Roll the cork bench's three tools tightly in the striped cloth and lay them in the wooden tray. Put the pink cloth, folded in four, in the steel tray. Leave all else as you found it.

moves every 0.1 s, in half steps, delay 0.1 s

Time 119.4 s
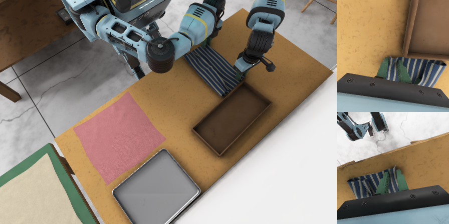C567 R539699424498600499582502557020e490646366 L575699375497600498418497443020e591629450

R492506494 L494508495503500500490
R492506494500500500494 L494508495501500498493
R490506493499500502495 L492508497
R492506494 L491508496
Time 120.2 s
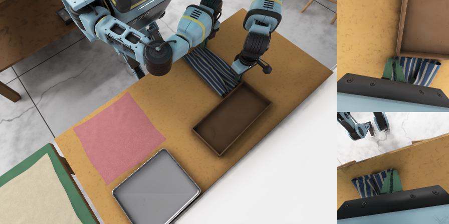C567 R536699421498600498582502557004e488646363 L572699373498600498418498443007e590629447

R487466491 L487466491
R486464492501500498500 L486464489501500498500
R487466491e494490491 L486466492e487476488
R488468489503500500500e489480484 L487468491501500498500
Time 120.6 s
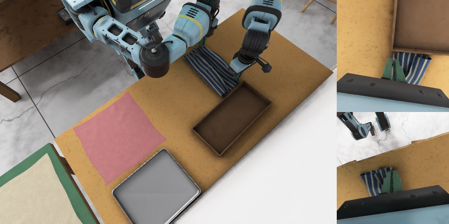C567 R533693419500600499582501557004e485644359 L569693371499600500418499443007e588626445

R492480494 L492480494
hold
L502500501
R502500501 L502500501
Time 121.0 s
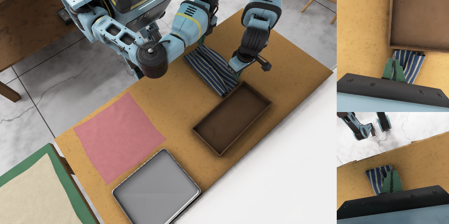C567 R532689418500600500582500557004e484641357 L567689370500600500418500443007e586623444

hold
hold
L498500499
hold
L498500499
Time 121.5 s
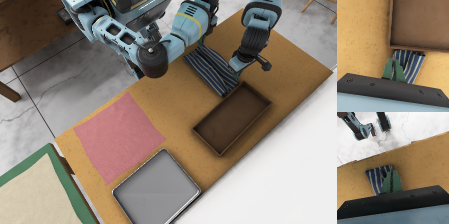C567 R532689418500600500582500557004e484641357 L567689370500600500418500443007e586623444

hold
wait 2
R475486484 L471486479
R449476465 L441476459
R434488454 L425488450
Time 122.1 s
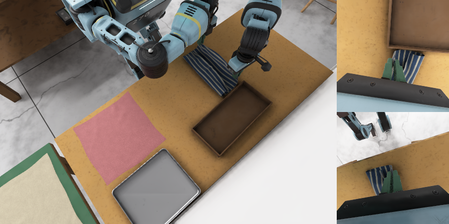C567 R530688417499600500582500557004e483641356 L565688369500600500418500443007e585623442

R435510457 L428508452e452504444
R445526464 L438526457e454514448
R454532468 L446532462e459520455
R460536473 L453538470e463524463
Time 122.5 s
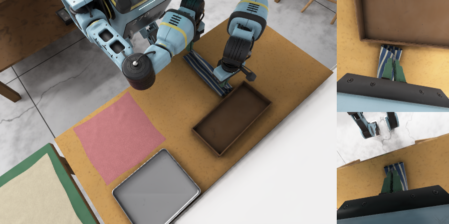C567 R517689408500600500582500557004e471642345 L550689358500600500418500443007e575624430

R465534477500502500508 L460534473500500500505e467520471
R476520485 L473520483
R487506491500500500513 L486506489498500499511
R486500489 L486500489
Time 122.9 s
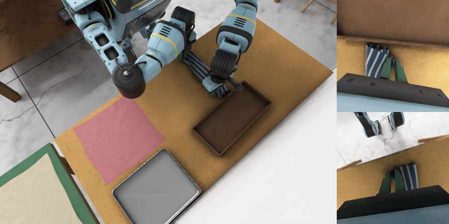C567 R510695403500600500583499556012e464646341 L542695353500600501418500443012e568628424

R477498483499500502506 L475500484500500500506
R470498480 L470500480
R471494481500500500509 L473494480500500500509
R484466491 L487464488
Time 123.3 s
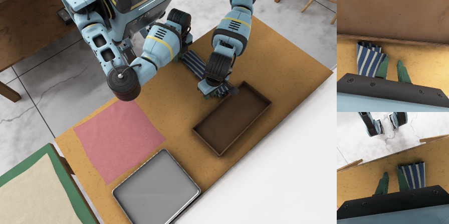C567 R505695400500600500583500556024e459646338 L537695350500600500418500443024e563629421

R500438500500500500521e500482497 L502438497500500500520e496464502
R517446515e524462511 L527446507
R529474524500500503528e539466518 L543472516500500500527
R537486527 L551490522
